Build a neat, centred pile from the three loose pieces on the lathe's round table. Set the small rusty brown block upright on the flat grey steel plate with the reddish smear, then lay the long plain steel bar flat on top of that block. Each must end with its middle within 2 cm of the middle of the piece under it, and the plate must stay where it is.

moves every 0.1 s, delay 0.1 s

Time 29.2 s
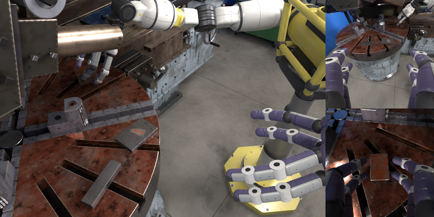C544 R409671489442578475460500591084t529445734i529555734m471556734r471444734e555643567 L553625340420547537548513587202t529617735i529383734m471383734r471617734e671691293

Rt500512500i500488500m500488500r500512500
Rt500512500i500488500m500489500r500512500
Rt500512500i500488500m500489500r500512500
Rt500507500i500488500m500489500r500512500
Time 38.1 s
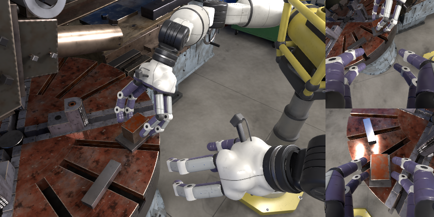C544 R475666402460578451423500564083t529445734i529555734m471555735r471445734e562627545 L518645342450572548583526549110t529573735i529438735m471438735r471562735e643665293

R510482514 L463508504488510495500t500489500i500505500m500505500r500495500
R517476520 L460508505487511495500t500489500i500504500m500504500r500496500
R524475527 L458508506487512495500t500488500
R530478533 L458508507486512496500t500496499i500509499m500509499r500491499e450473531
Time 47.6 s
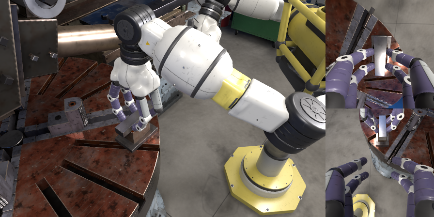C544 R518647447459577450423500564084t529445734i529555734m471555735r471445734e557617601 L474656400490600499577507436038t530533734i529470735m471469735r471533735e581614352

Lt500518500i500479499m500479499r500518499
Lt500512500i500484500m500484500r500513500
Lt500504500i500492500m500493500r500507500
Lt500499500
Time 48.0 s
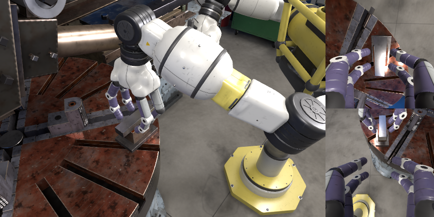C544 R518647447459577450423500564084t529445734i529555734m471555735r471445734e557617601 L474656400490600499577507436072t530549735i529452735m471451735r471548735e581614351

Li500501500
L501495500
L502485500
L505472500499500501500e503482504
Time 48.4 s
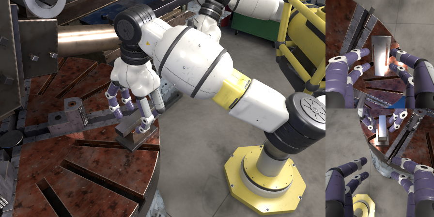C544 R518647447459577450423500564084t529445734i529555734m471555735r471445734e557617601 L474654400490600499577507436071t530548735i529452735m471452735r471548735e581613352

L510463501498500501500e509469503
L521460500495500503500e519460493
L535463498491500505500e528458482
L544469496488500507500e535458476
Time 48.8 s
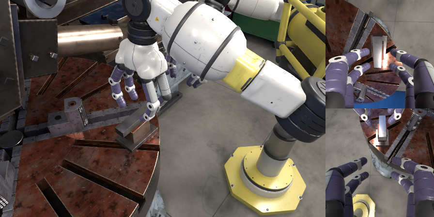C544 R518647447459576450423500564084t529445734i529555734m471555735r471445734e557618601 L483638400485599491576505436071t530548735i529452735m471452735r471548735e588598349

L548473495487499507500e535464477
L546478496487499506500e531470482
L538483497490500504500e528469490
L529487497492500502500e525468497
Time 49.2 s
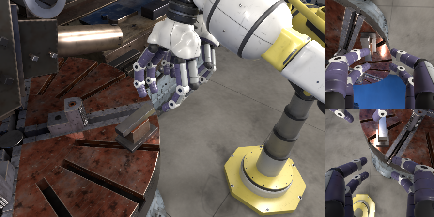C544 R518647447459576450423500563084t529445734i529555734m471555735r471445734e556618601 L501628397473592472576503435071t530548735i529452735m471452735r471548735e603583340

L519490498495499500500e517476502
L510495499498499499500e509486503
L503499499
hold
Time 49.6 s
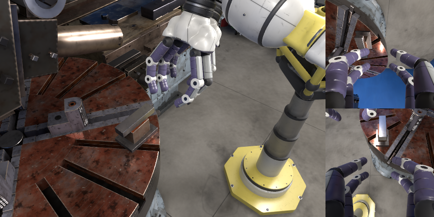C544 R518647447459576450423500564084t529445734i529555734m471555735r471445734e557617601 L506626396472590467577501436071t530548735i529452735m471452735r471548735e608576340

L500499500
hold
hold
hold
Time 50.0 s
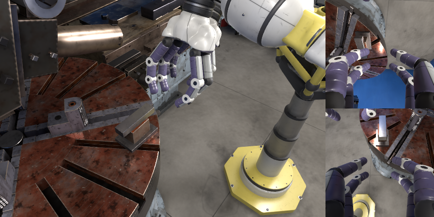C544 R518647447459577450423500564084t529445734i529555734m471555735r471445734e557617601 L506625396473591468577500436071t530548735i529452735m471452735r471548735e608576340

L499502500
hold
hold
hold
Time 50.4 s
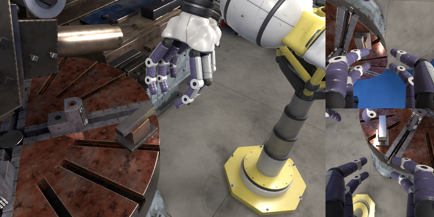C544 R518647447459577450423500564084t529445734i529555734m471555735r471445734e557617601 L506626397473591468577500436071t530548735i529452735m471452735r471548735e608576340

hold
hold
hold
hold
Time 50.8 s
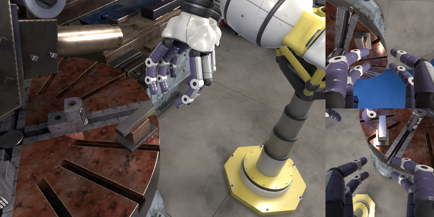C544 R518647447459577450423500564084t529445734i529555734m471555735r471445734e557617601 L506626397473591468577500436071t530548735i529452735m471452735r471548735e608576340

hold
hold
hold
hold
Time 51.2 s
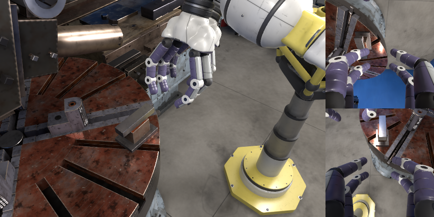C544 R518647447459577450423500564084t529445734i529555734m471555735r471445734e557617601 L506626397473591468577500436071t530548735i529452735m471452735r471548735e608576340

done
